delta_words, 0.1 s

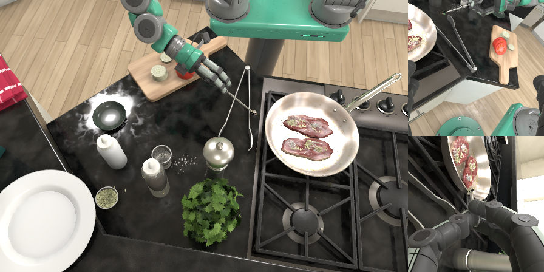R 69 670 461, 80 36 -48, 17 -90 -40, 0, tips 0 -5 144, 12 0 145, -12 3 146. L 357 527 665, -72 60 -34, -61 -33 72, 126, tips 0 75 145, 12 -74 147, -12 -74 147. Camera 1756, 2 91 42, 100 -2 0

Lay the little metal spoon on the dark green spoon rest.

R left 47 away 6 tipaway 8 cw 9 tipright 5 open 1t500511495i500493496m500487493 L tipaway 0
